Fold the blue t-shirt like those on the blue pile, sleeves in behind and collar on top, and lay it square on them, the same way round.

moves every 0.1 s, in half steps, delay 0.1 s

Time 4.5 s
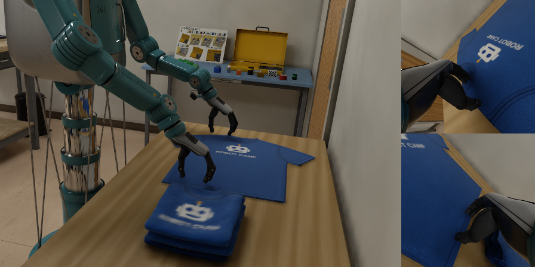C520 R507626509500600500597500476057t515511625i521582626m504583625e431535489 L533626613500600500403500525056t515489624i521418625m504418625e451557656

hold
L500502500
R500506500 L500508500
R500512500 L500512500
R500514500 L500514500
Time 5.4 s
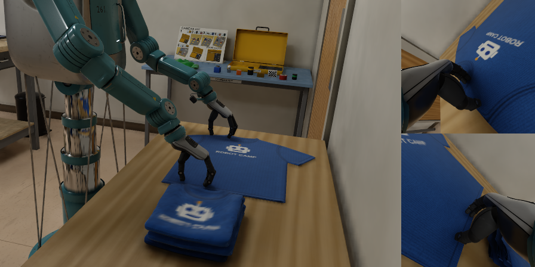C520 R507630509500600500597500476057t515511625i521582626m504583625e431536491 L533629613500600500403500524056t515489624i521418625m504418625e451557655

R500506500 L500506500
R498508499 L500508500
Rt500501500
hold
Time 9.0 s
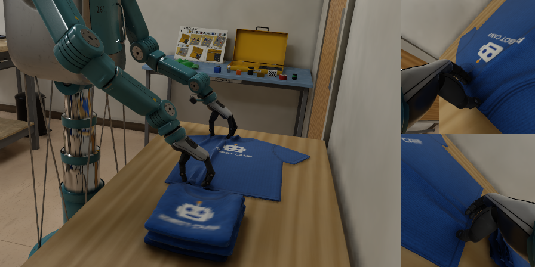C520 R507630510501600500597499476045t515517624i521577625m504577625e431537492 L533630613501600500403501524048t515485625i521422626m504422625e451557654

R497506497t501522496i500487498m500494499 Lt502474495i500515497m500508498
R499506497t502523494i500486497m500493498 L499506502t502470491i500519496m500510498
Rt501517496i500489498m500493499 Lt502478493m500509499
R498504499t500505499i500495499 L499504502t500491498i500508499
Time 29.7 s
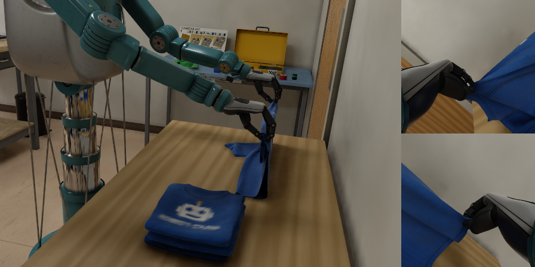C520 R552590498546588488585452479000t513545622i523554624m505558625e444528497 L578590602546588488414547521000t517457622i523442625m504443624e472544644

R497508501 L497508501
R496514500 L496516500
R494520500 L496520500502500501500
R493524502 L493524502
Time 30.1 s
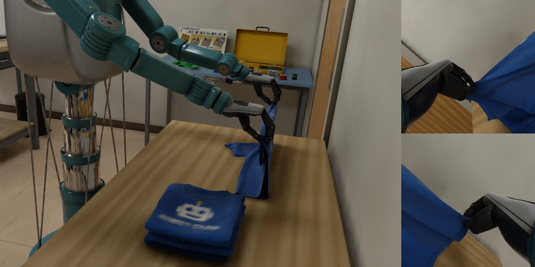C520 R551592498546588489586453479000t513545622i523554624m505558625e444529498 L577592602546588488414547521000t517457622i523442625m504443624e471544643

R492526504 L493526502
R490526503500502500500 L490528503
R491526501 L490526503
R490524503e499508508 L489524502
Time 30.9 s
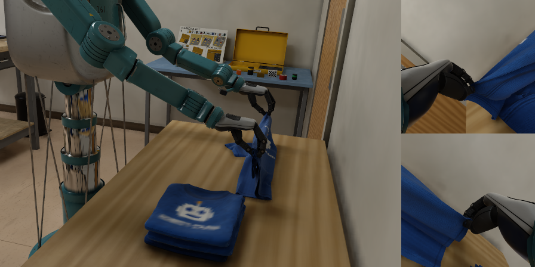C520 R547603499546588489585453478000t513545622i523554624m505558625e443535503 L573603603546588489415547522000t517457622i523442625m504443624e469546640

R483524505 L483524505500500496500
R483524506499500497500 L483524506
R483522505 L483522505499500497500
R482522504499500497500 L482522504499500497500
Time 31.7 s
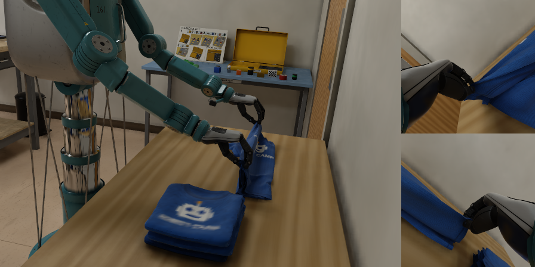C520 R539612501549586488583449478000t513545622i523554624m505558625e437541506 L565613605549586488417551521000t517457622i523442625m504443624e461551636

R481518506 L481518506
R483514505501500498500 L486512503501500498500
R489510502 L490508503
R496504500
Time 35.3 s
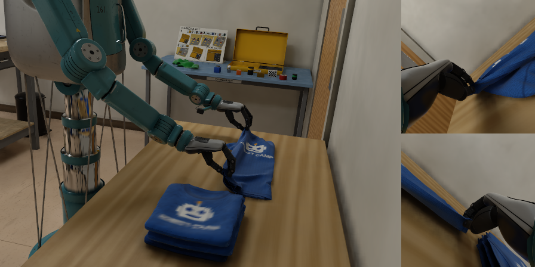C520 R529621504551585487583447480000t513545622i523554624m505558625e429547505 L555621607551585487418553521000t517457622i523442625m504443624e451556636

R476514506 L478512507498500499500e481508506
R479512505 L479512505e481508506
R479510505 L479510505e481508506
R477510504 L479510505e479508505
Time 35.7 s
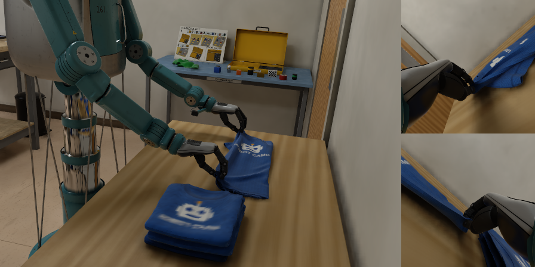C520 R524624505552584487582446480000t513545622i523554624m505558625e426548504 L550623609551585486418553520000t517457622i523442625m504443624e447558637

R479510505 L479508505e481508506
R479510505 L479510505e481506506
R481508506 L481508506e481506506
R482506504 L482508504e483506506
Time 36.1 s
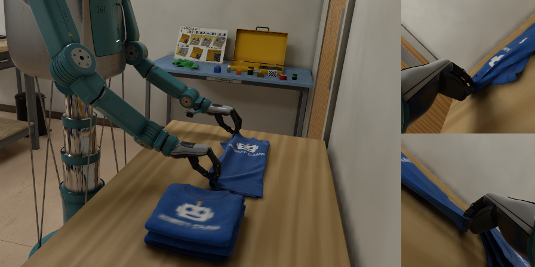C520 R519626506552584487582446480000t513545622i523554624m505558625e423549503 L545625610551585486418553520000t517457622i523442625m504443624e443559639

R484506503 L484504503e485504505
R489504502 L489504502e490502503
R493502502 L493504502e495502502
R497502501 Le497502501
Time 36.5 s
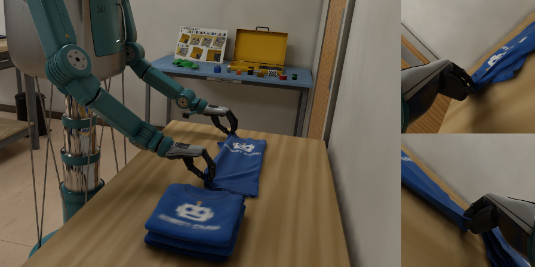C520 R516627507552584487582446480000t513545622i523554624m505558625e420550502 L542627611551585486418553520000t517457622i523442625m504443624e440560640

hold
hold
hold
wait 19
R503496499 L504496500
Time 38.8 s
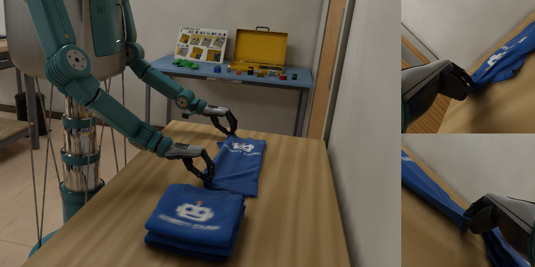C520 R515627507552584487582446480000t513545622i523554624m505558625e420550502 L541627611551585486418553520000t517457622i523442625m504443624e439560640

R510490497 L509490499
R518484496 L518484496
R524478494 L524480494
R529472491 L528474493502500501500
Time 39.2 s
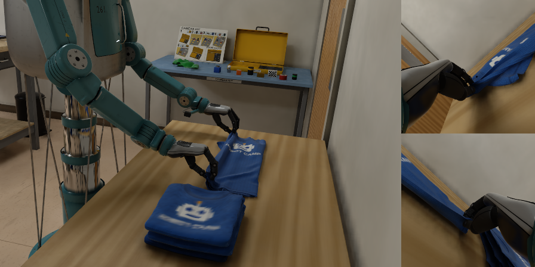C520 R518625507552584487582446480000t513545622i523554624m505558625e421550502 L544625610551585486418553520000t517457622i523442625m504443624e440560640

R531470492502500501500 L530472494
R531470492 L532470495
R531470492 L532470495
R528470493499500502500 L528470493
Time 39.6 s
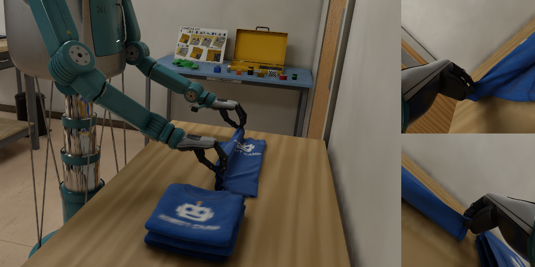C520 R524618505552585487582447479000t513545622i523554624m505558625e424547500 L551618609551585487418553521000t517457622i523442625m504443624e444559640

R528468493e519482488 L528468493
R528468493 L526468493
R529466491501500503500 L528466493501500503500
R528464493 L528464493
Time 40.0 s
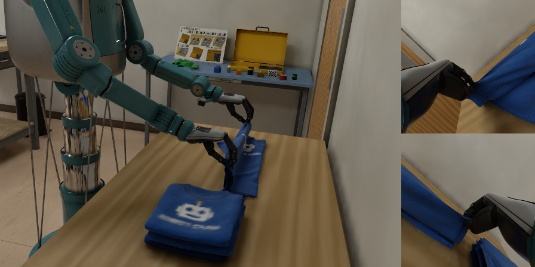C520 R530612504551585487583448479000t513545622i523554624m505558625e427544498 L556612607551585487417553521000t517457622i523442625m504443624e448558640

R526464493501500503500 L528464493501500503500
R526466493 L525466495501500503500e524490509
R524468494499500502500 L525468495501500503500e524490511
R523468496499500502500 L525468496
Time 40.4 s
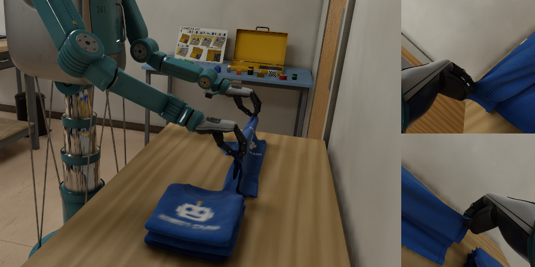C520 R536604502549586488584449479000t513545622i523554624m505558625e431540496 L562604606549586488416550521000t517457622i523442625m504443624e453556641

R524468494501500503500 L523468496499500502500
R524466494501500503500 L522466493499500502500
R521464495501500503500 L521466495501500503500
R521466495 L523466496501500503500
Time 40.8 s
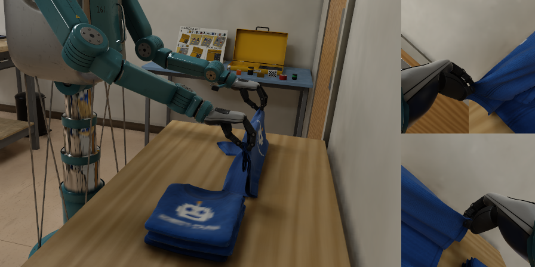C520 R541597501547587488585451479000t513545622i523554624m505558625e434536494 L567597604548587488416549521000t517457622i523442625m504443624e458554642

R521468495499500502500 L521468495501500503500
R519472494499500502500 L518472496
R515476495501500503500 L514476497499500502500
R510484497 L510482497
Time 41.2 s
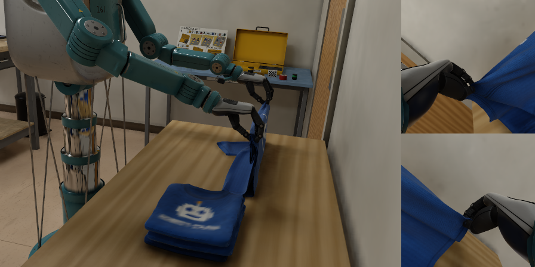C520 R545591500546588488585452478000t513545622i523554624m505558625e437532493 L571591604546588489415548522000t517457622i523442625m504443624e462551642

R507488498 L507488498
R503494499 L504494500
hold
hold
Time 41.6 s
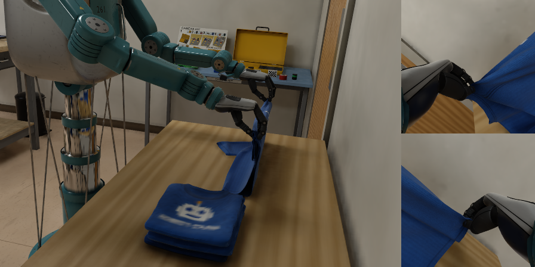C520 R546589499546588489586453478000t513545622i523554624m505558625e438530492 L573589603546588489414547521000t517457622i523442625m504443624e464550642

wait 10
R496502500 L497502501
R490506503 L493504502
R483510505 L489508502
R479512505e489502490 L486510503
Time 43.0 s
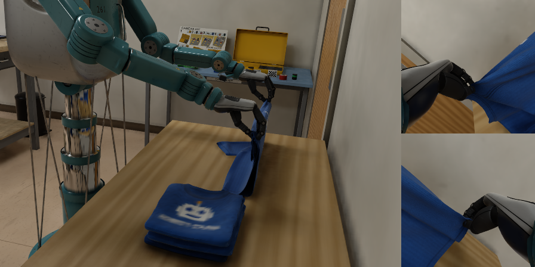C520 R545589500546588489586453478000t513545622i523554624m505558625e438531492 L572589603546588489414547522000t517457622i523442625m504443624e463551643

R477514504 L483514505
R475516505 L481516506
R474518507 L481518506
R474520507498500499500 L479522505
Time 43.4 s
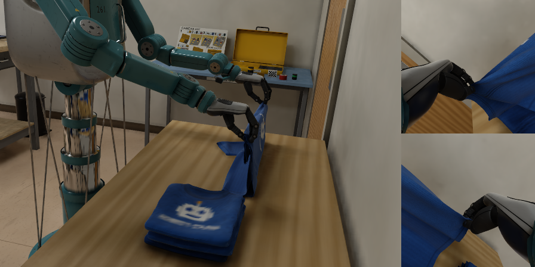C520 R541592501546588489586453478000t513545622i523554624m505558625e434532490 L568592604546588488415547521000t517457622i523442625m504443624e460553644

R472524507 L476524506
R471530504 L474528507501500498500
R470530506499498497500 L472530507
R472530507500498496500 L472532507499500497500
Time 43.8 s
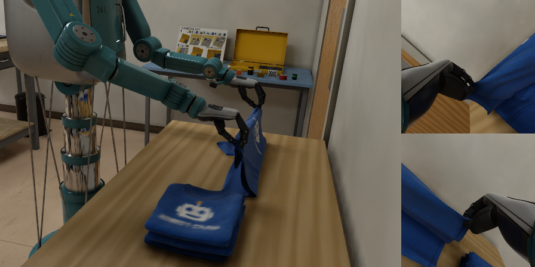C520 R535598502546588488585453479000t513545622i523554624m505558625e430535489 L563597606546588489415548522000t517457622i523442625m504443624e455556644

R472530507 L473530505499500497500
R472528507499500497500 L475528505500500496500
R472528507 L474526507
R472528507499500497500 L472530507
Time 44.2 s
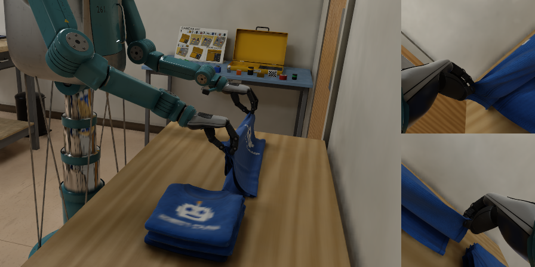C520 R529604504548587488584450480000t513545622i523554624m505558625e425540490 L558604607548587488416550521000t517457622i523442625m504443624e449558644

R472528507e485512505 L472528507499500497500
R472530507501500498500e487512506 L472528507
R472530507499500497500 L472530507501500498500
R474528507499500497500 L474528507501500498500
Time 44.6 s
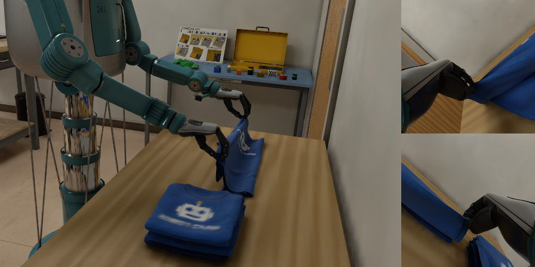C520 R523610505549586487584449480000t513545622i523554624m505558625e421543492 L552610608550586488417551521000t517457622i523442625m504443624e443560644

R477524504 L476526506499500497500
R482520504501500498500 L481520506
R486516503 L486514503
R490510503 L490510503
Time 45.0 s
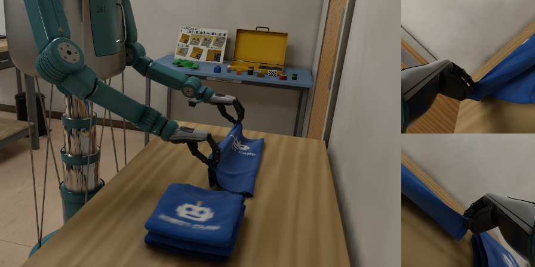C520 R518615507551585487583448480000t513545622i523554624m505558625e418546493 L547615610551585487417552521000t517457622i523442625m504443624e439561643

hold
hold
R500500500
hold
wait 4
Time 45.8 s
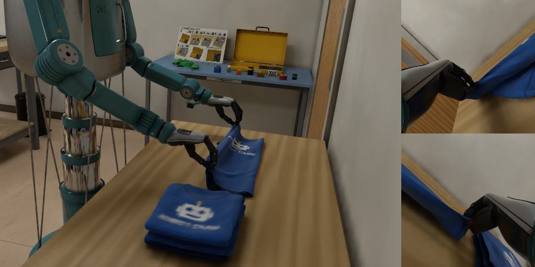C520 R516616507551585487583447480000t513545622i523554624m505558625e418546494 L545616610551585487417552521000t517457622i523442625m504443624e438561643

hold
Le500500504
Le502500507
Le503500510
Le504500512
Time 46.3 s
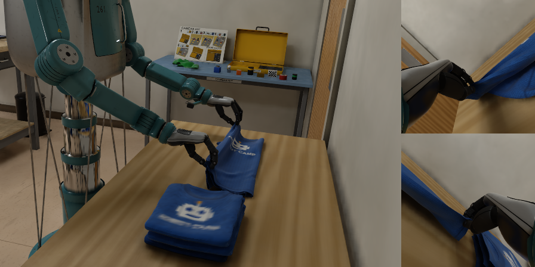C520 R516616507551585487583447480000t513545622i523554624m505558625e418546494 L545616610551585487417552521000t517457622i523442625m504443624e438561644

Le505500515
Le506500519
Le507500522
Le511498528
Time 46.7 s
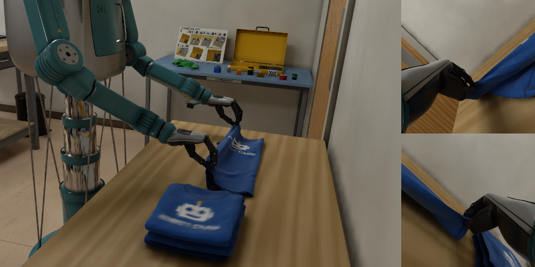C520 R516616507551585487583448480000t513545622i523554624m505558625e418546494 L545616610551585487417552521000t517457622i523442625m504443624e439561647

Le515496533
Le521494540
Le523492541
R496502500 L496502500e514494526
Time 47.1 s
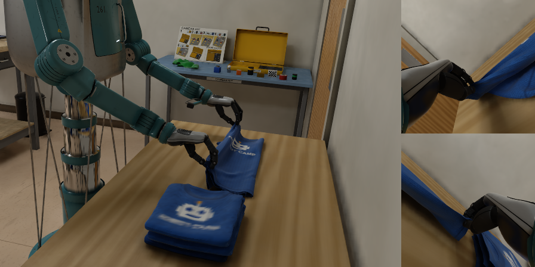C520 R516616507551585487583447480000t513545622i523554624m505558625e418546494 L545616610551585488418552521000t517457622i523442625m504443624e443560654

R494504500 L493504502e501498509
R489508502 L489508502e492502504
R486512503 L484512503e492502505
R483514505499502497500 L480514503501500498500e490502509
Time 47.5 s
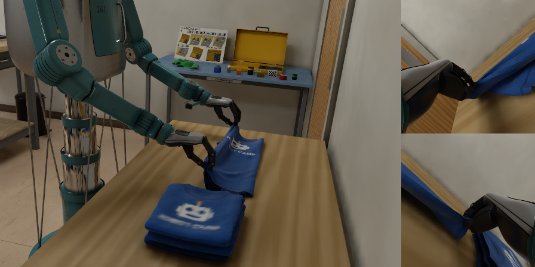C520 R515618507551585487583448480000t513545622i523554624m505558625e417547494 L544618611551585487417552521000t517457622i523442625m504443624e444560657

R482514504 L479514505e488502508
R482514504 L479514505e487504506
R484512503 L482512504e488502504
R486514503 L483514505
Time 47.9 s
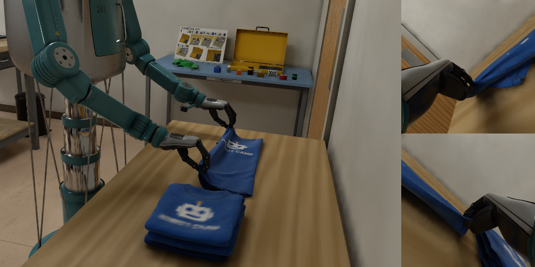C520 R511621508552584486582446479000t513545622i523554624m505558625e415548495 L539621611552585487418553521000t517457622i523442625m504443624e441560659

R485514505 L483514505
R483514505 L483514505
R484514503 L483514505
R486514503 L481514506
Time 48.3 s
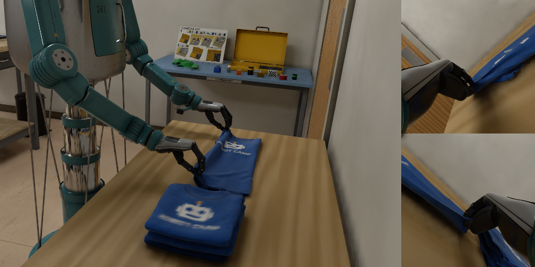C520 R508624509552585486582447479000t513545622i523554624m505558625e413549496 L536623612552585487418553521000t517457622i523442625m504443624e439560660

R486514503 L483514505
R486512503 L486512503498500499500
R489510502 L488510504
R493508502 L490508503
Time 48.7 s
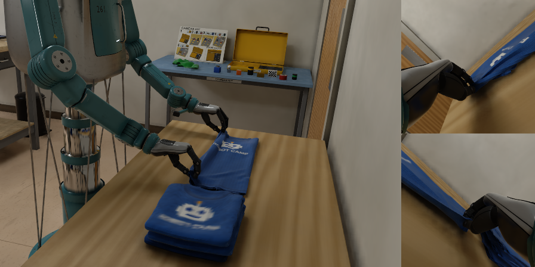C520 R505626510552585486582447479000t513545622i523554624m505558625e412550497 L532626613552585487418553521000t517457622i523442625m504443624e438561661

R496504500 L493506502
R498502499
hold
hold
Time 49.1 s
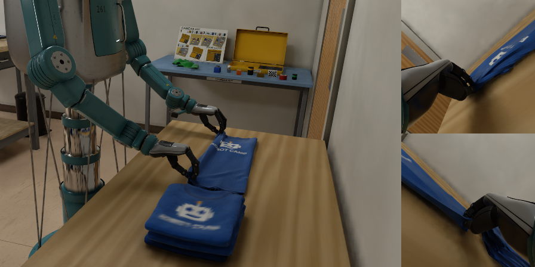C520 R504627510552585486582447479000t513545622i523554624m505558625e412551498 L531627614552585487418553521000t517457622i523442625m504443624e437561661

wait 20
Rt507529483i497480490 Lt503471484i497523490m501512495
Rt505517492i498488495m499491496 Lt501482492i497515494m501507497
R499498502502500501500t503499500i498500500m499498499 Lt499500500i499504499m501500500
R497498501t503490503i499505502m499501500 L500498500502500501500t499509502i501499500m500497501
